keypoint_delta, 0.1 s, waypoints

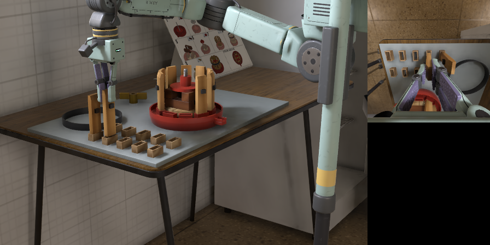R -199 410 1535, 0 100 0, -79 0 61, 11. Camera 554, 0 30 95, 100 1 0

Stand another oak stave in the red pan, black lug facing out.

R514459507490499507507499494
